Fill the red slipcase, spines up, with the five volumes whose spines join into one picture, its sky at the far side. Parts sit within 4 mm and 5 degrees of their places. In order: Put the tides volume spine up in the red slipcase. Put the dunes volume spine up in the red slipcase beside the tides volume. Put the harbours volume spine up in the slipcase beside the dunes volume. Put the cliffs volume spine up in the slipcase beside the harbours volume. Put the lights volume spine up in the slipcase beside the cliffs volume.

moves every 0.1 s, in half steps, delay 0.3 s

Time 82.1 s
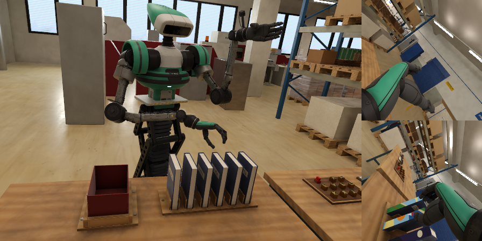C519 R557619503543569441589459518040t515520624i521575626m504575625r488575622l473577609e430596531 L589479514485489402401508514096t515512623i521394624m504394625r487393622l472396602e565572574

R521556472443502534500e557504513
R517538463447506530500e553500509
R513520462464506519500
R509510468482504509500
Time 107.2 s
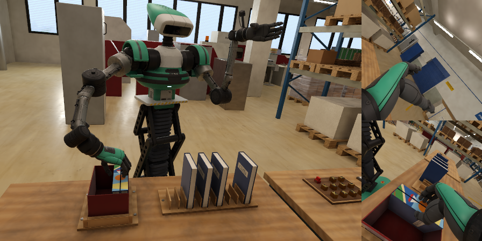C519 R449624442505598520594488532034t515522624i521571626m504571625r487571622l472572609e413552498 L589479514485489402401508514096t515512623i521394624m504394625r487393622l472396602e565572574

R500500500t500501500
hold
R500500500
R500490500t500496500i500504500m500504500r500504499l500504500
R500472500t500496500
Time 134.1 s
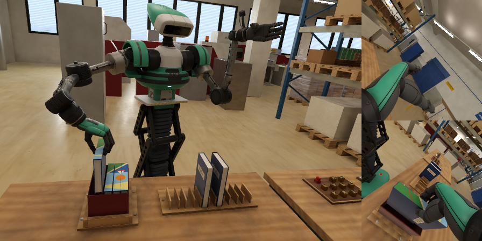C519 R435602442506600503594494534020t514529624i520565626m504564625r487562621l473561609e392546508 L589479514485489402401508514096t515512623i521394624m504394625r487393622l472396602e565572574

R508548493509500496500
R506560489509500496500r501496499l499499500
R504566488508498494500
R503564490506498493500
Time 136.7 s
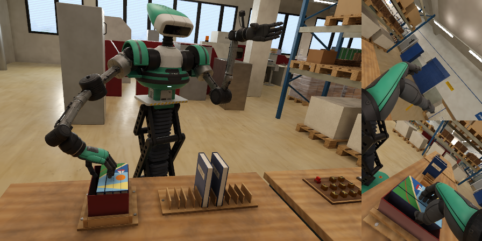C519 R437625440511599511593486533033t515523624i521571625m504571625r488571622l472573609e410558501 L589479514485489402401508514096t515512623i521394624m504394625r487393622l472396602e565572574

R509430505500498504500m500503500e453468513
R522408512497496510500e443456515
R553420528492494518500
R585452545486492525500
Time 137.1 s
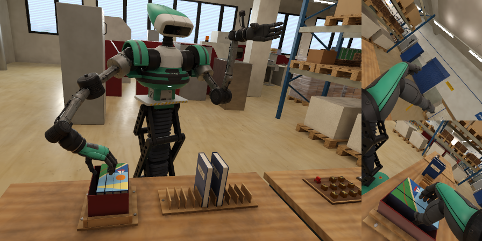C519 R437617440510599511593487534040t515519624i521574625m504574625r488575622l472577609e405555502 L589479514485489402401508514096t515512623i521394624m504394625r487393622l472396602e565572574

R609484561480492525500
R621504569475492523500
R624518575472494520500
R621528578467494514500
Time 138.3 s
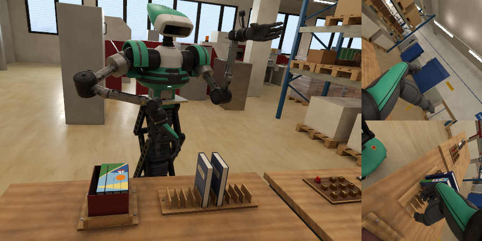C519 R500621477488586450590531532041t515519624i521575625m504575625r488575622l472577609e403559505 L589479514485489402401508514096t515512623i521394624m504394625r487393622l472396602e565572574

R560536542466496479500
R556536536466496479500
R551534529465496478500
R547534524465496478500
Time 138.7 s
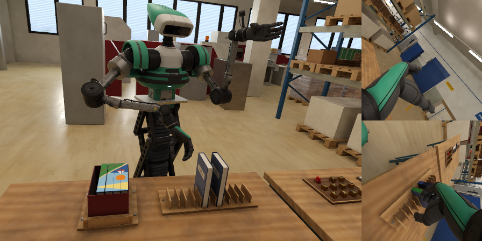C519 R513627486499574433592526528041t515519624i521575625m504575625r488575622l472577609e409571509 L589479514485489402401508514096t515512623i521394624m504394625r487393622l472396602e565572574

R541532516465496478500
R534530510464496480500
R528528499464496480500
R522526491465496482500
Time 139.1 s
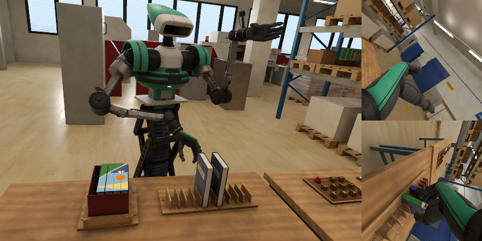C519 R524633490512555418595517525041t515519624i521575625m504575625r488575622l472577609e414583518 L589479514485489402401508514096t515512623i521394624m504394625r487393622l472396602e565572574

R515522483466496486500e513524531
R509516479471496488500
R505512476479496491500
R504510477490498496500
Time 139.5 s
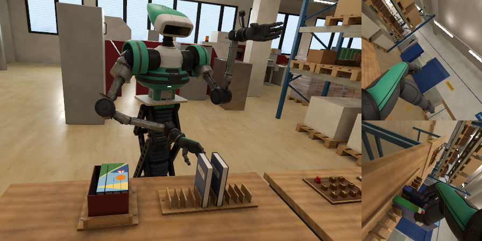C519 R529637489520532407596511525041t515519624i521575625m504575625r488575622l472577609e417590526 L589479514485489402401508514096t515512623i521394624m504394625r487393622l472396602e565572574

R502504484
hold
hold
hold
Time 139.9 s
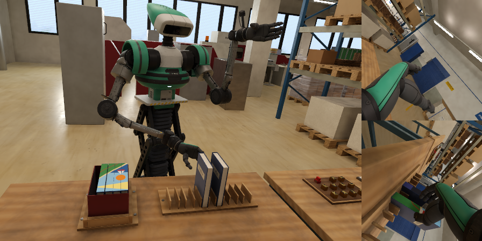C519 R530638485523522405596510525041t515519624i521575625m504575625r488575622l472577609e418591528 L589479514485489402401508514096t515512623i521394624m504394625r487393622l472396602e565572574

hold
R499498498
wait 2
R500498500
hold
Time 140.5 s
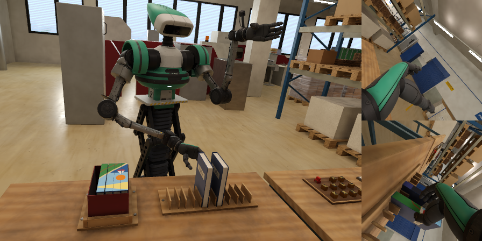C519 R530638485523522405596510525041t515519624i521575625m504575625r488575622l472577609e418591527 L589479514485489402401508514096t515512623i521394624m504394625r487393622l472396602e565572574

hold
R504500488497500499500
R509500475497502499500
R513500462
R512500461
R509500464
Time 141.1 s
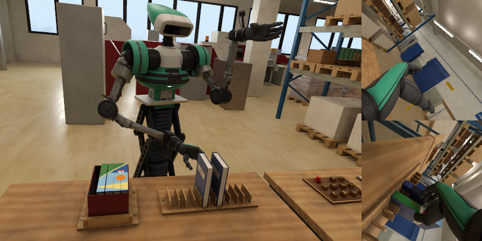C519 R531638482522521405596510525041t515519624i521575625m504575625r488575622l472577609e419592527 L589479514485489402401508514096t515512623i521394624m504394625r487393622l472396602e565572574

R506500474t500504500i500497500m500497500r500497500l500497500
R502500484t500509500i500492500m500492500r500492500l500491500
R501500493t500513500i500488500m500488500r500488500l500488500
Rt500512500i500488500m500488500r500488500l500488500
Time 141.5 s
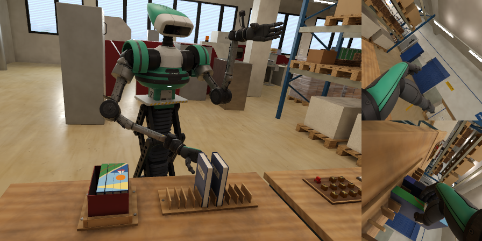C519 R533638474522521405597509524037t515521624i521573625m504573625r488573622l472575609e422591525 L589479514485489402401508514096t515512623i521394624m504394625r487393622l472396602e565572574

Rt500503500i500496500m500498500r500495500l500496500
Rt502515495i500494497m500500498
Rt503530487i499487494m500496496r500499499l500501500
Rt505539481i499481492m501492496r500496498
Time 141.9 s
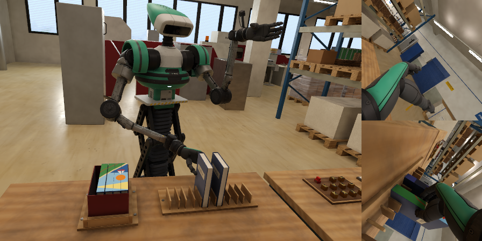C519 R533638474522521405597509524023t515527626i521565626m504564626r487562622l472563609e423591525 L589479514485489402401508514096t515512623i521394624m504394625r487393622l472396602e565572574

Rt504535483r501493498
Rt504536483i499477492m501489496r501493498l500498500
hold
hold
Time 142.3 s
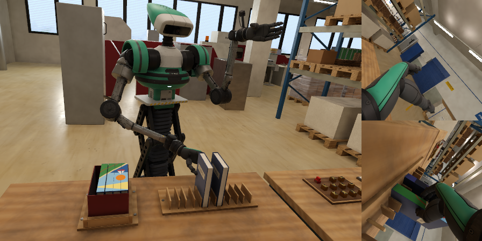C519 R533638474522521405597510524020t515531624i521566625m504565624r487564622l472564609e422591525 L589479514485489402401508514096t515512623i521394624m504394625r487393622l472396602e565572574

R502500504
hold
hold
hold
hold
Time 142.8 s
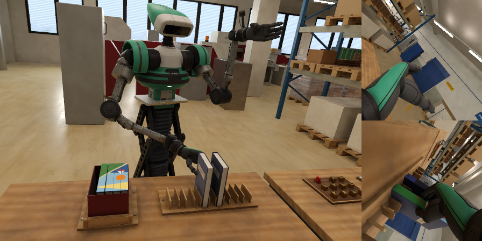C519 R533638474522521405597510524020t515531624i520566625m504565624r488563622l472563609e423591525 L589479514485489402401508514096t515512623i521394624m504394625r487393622l472396602e565572574

R499496503503500501500
R500492504507500501500
R500482504513500501500
R500474504520500502500
R499466507526500506500
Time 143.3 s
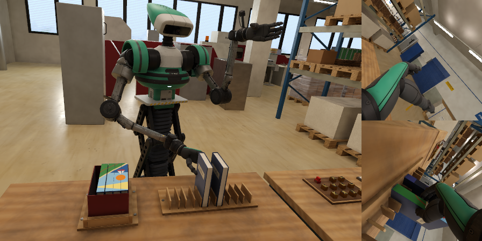C519 R533638475522524405596510525020t515531624i520566625m504565624r488563622l472563609e422591524 L589479514485489402401508514096t515512623i521394624m504394625r487393622l472396602e565572574

R497462514531500507500
R496460517535500507500
R496464517540500507500
R497466514542500509500
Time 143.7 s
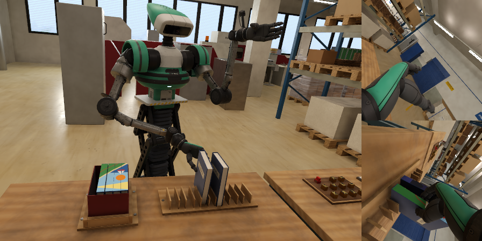C519 R533632477520543412596509526020t516531624i520566625m504565624r488563622l472563609e420585518 L589479514485489402401508514096t515512623i521394624m504394625r487393622l472396602e565572574

R497470510543500510500
R499474503543500510500
R501480497542500509500t502536483m500490497
R501484493542500509500
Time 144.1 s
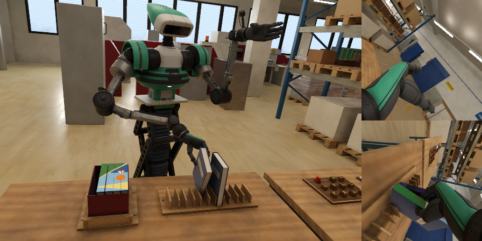C519 R532626480516568429595507529020t516531624i520566625m504564624r488562622l472563609e419576509 L589479514485489402401508514096t515512623i521394624m504394625r487393622l472396602e565572574

R502486488543500510500
R501488487543500510500
R503484486545502510500
R503460486548502511500
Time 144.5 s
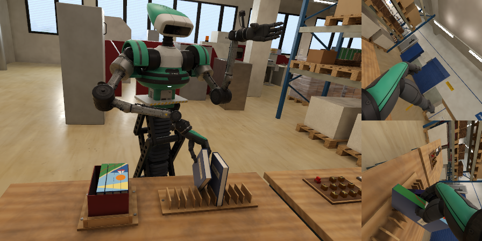C519 R532624478511587452595505531020t516531624i520566625m504564625r488562621l472563609e422567502 L589479514485489402401508514096t515512623i521394624m504394625r487393622l472396602e565572574

R503426486548502511500t501536482
R497390486536500509500e516454476
R484372487524498505500e500448478
R453376474514498507500
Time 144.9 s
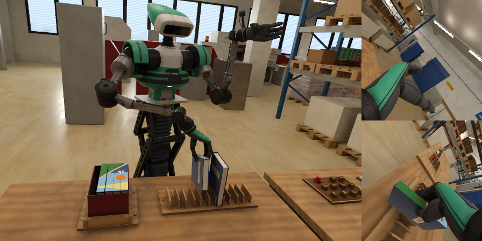C519 R533617477505598479595502531020t516531624i520566625m504564625r488562621l472563609e427561497 L589479514485489402401508514096t515512623i521394624m504394625r487393622l472396602e565572574

R419394462511498511500t500536483i501476491
R393422451511498511500
R383442446511498511500
R375460443511498511500i498478492
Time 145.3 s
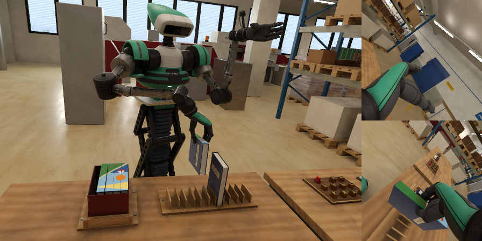C519 R521592471499600493594503533020t516531624i522566626m504564625r488562621l472563609e424551494 L589479514485489402401508514096t515512623i521394624m504394625r487393622l472396602e565572574

R371470445509498511500l501497499
R370482445508500510500e444474516
R368486446509500505500e446478520
R366492447508502503500t500536483l500499500e450480520
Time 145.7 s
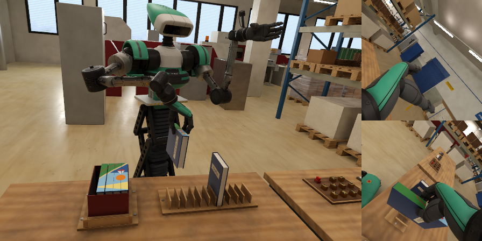C519 R495584460493600500593506535020t516530624i522566626m504564625r488563622l473562609e412546496 L589479514485489402401508514096t515512623i521394624m504394625r487393622l472396602e565572574

R366498451505502502500e454484521
R364504454504502500500e459486521
R365508456504502498500e465488521
R366512458502504495500e469490519
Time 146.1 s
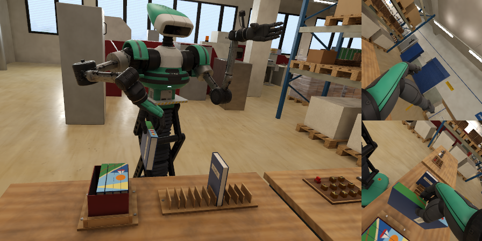C519 R468584450493600505594505535020t516530624i522566626m504564625r488563622l472562609e402542500 L589479514485489402401508514096t515512623i521394624m504394625r487393622l472396602e565572574

R368518463501504493500e475492517
R379528469501502491500
R400530476500502489500
R431528485501500491500
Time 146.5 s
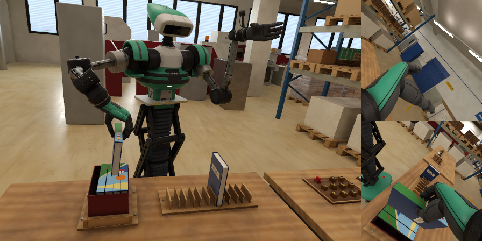C519 R444587442497600506594501533020t515530624i522566626m504564625r488563622l472562609e395540505 L589479514485489402401508514096t515512623i521394624m504394625r487393622l472396602e565572574

R460522493501500493500
R486510497
R498500501
hold
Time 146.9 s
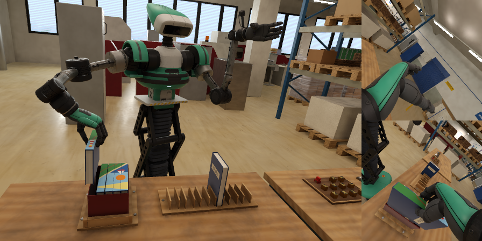C519 R428593438505600507594493532020t516530624i522566626m504564625r488563622l472562609e395541505 L589479514485489402401508514096t515512623i521394624m504394625r487393622l472396602e565572574

hold
hold
hold
R500496500
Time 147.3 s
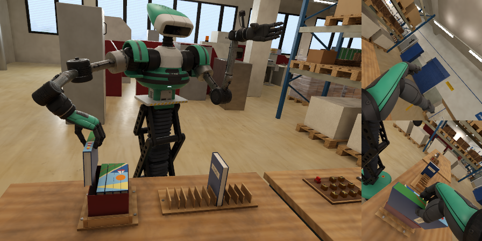C519 R428593438504600507594494532020t516530624i522566626m504564625r488563622l472562609e395542505 L589479514485489402401508514096t515512623i521394624m504394625r487393622l472396602e565572574

hold
R500496500m500490495l502498500
R500496500498498501500
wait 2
R498510501502500499500
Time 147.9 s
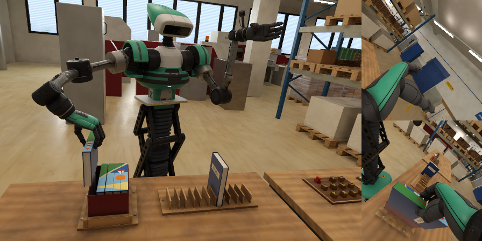C519 R427593438504600507594494533020t516530624i522566626m504564625r488563621l474562609e395542505 L589479514485489402401508514096t515512623i521394624m504394625r487393622l472396602e565572574

R497524499
R502524499501500497500
R509516501500500496500t499536483i498477491m501490496l499499499
R514506503500500496500
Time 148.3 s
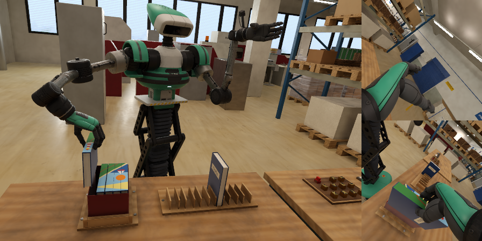C519 R427597438504600508594493533020t516530624i522566626m504564625r488563621l474561609e396543504 L589479514485489402401508514096t515512623i521394624m504394625r487393622l472396602e565572574

R515500505500500496500
R513498505
R511498506501500497500
R506502504
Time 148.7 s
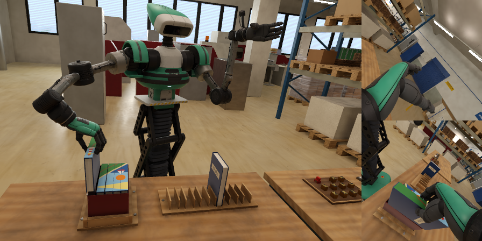C519 R430599438507599508594490533020t515530624i520566625m504564625r488562621l472561609e397544504 L589479514485489402401508514096t515512623i521394624m504394625r487393622l472396602e565572574

R503506503
R500506506
R499504509
R498502512499500498500
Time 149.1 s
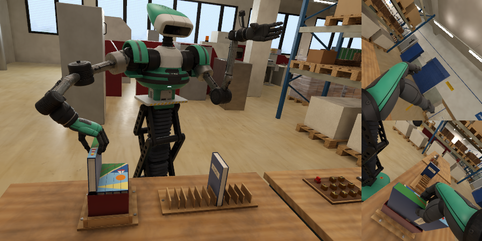C519 R431600439508599509594490533020t515530624i520566625m504564625r488563621l472562609e397545504 L589479514485489402401508514096t515512623i521394624m504394625r487393622l472396602e565572574

R498504512
R499512509
R502524504500500500500
R505542496503500503500
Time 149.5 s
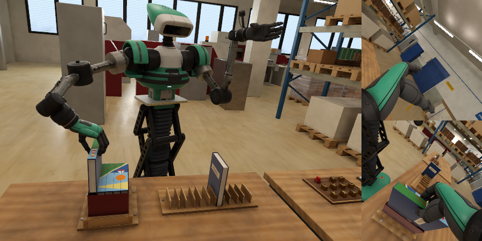C519 R430602441508599508594490533020t515530624i520566625m504564625r488563621l472562609e395544505 L589479514485489402401508514096t515512623i521394624m504394625r487393622l472396602e565572574

R506558489507500506500
R505566487507500506500
R504568488
R502560495503500501500
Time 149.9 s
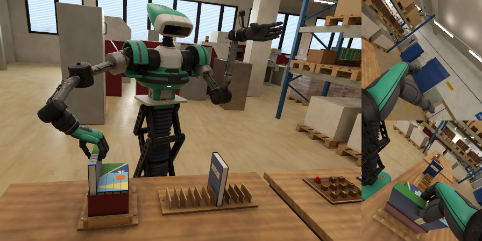C519 R431610440506599510594491533020t515530624i520566625m504564625r488563621l472562609e399548503 L589479514485489402401508514096t515512623i521394624m504394625r487393622l472396602e565572574

R502544499
R502522499
hold
hold
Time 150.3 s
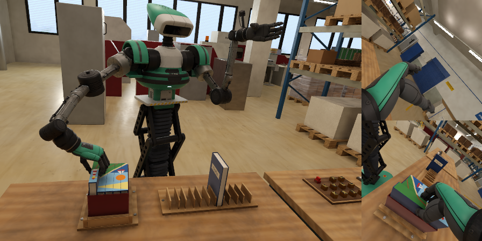C519 R431624439505599513594491532020t515530624i520566625m504564625r488563621l472562609e411554499 L589479514485489402401508514096t515512623i521394624m504394625r487393622l472396602e565572574

R500496500
R500498500t499528489i500482494m500492497r500496499l500499500
Rt499510497i501494498m500497499r500498500l500499500
R502496499t500499500i500501500m500501500r500501500l500501500
Rt500499500i500501500l500502500
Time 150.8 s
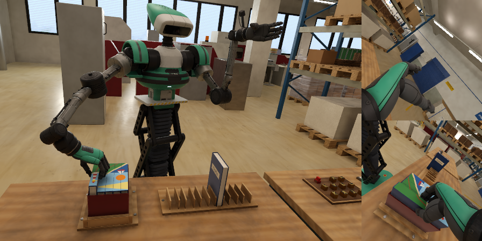C519 R431624438504599513594492533020t515530624i520566625m504565625r487563622l472562609e412555499 L589479514485489402401508514096t515512623i521394624m504394625r487393622l472396602e565572574

Rt500499500i499502500m500502500r500502500l500503500
Rt500498500i500503500m500503500r500504500l500505500
Rt500494500i501506500m500506500r500508500l500509500
R498500501i501503500m500504500l500508500
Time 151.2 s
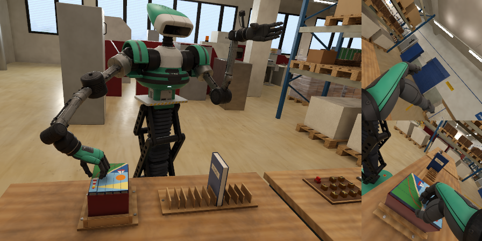C519 R431624438505599513594491533024t515528624i519568625m504566625r487564622l472564609e412555499 L589479514485489402401508514096t515512623i521394624m504394625r487393622l472396602e565572574

Rt500497500
Ri501499500r500501500
R498500501
hold
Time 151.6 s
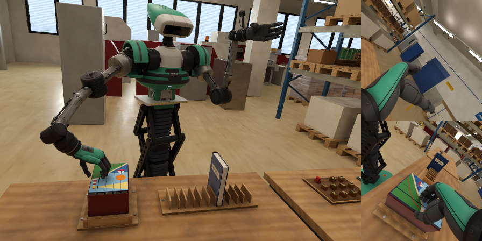C519 R431624438505599513594491533034t515522624i521572625m504571625r487572622l472573609e412555499 L589479514485489402401508514096t515512623i521394624m504394625r487393622l472396602e565572574

hold
hold
R500484500t500495500i500505500m500506500r500505500l500506500
R501466502t500489500i500511500m500511500r500511500l501509500
R498440505t500485500i500515500m500515500r500514500l500515500e448468515
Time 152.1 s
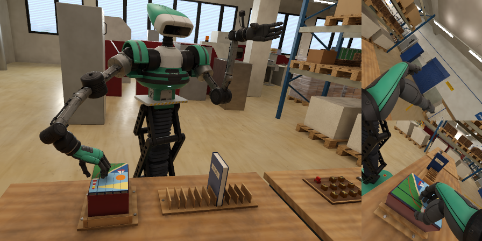C519 R431624438505599513594491533034t515522624i521571625m504571625r487572622l472573609e412555499 L589479514485489402401508514096t515512623i521394624m504394625r487393622l472396602e565572574

R497418510t500485500i500514500m500514500r500514500l500512500
R494402518500500500500
R494400526l500502499
R492410538l500502499
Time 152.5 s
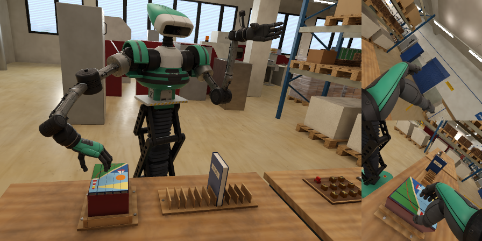C519 R431613439504599512594492533064t515507625i521587626m504587626r487587622l472589609e403549501 L589479514485489402401508514096t515512623i521394624m504394625r487393622l472396602e565572574

R490428545
R491454542
R492478533
R496492517
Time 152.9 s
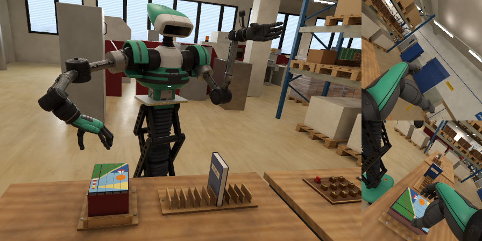C519 R429593447504599512594492533073t515502624i521590626m504591625r487591622l473589609e390540509 L589479514485489402401508514096t515512623i521394624m504394625r487393622l472396602e565572574

hold
hold
hold
hold
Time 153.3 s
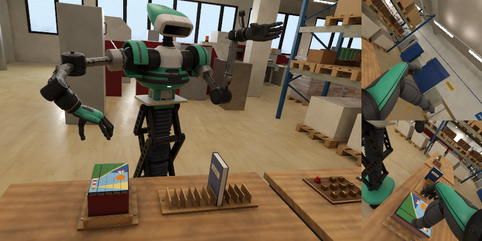C519 R428591451504599512594492533073t515502624i521590626m504591625r487591622l473589609e385537512 L589479514485489402401508514096t515512623i521394624m504394625r487393622l472396602e565572574

hold
R503498501
hold
hold
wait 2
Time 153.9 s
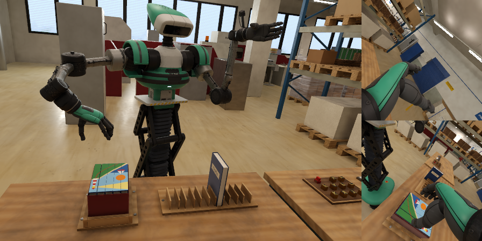C519 R428591451504599513594492533073t515502624i521590626m504591625r487591622l473589609e386537512 L589479514485489402401508514096t515512623i521394624m504394625r487393622l472396602e565572574

R498500501
hold
hold
hold
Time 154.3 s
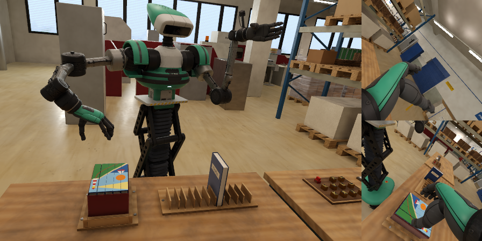C519 R429591450504599513594492533073t515502624i521590626m504591625r487591622l473589609e386537512 L589479514485489402401508514096t515512623i521394624m504394625r487393622l472396602e565572574

hold
hold
hold
hold
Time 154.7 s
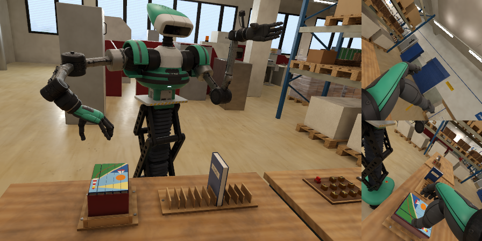C519 R428591451504599513594492533073t515502624i521590626m504591625r487591622l473589609e386537512 L589479514485489402401508514096t515512623i521394624m504394625r487393622l472396602e565572574

done
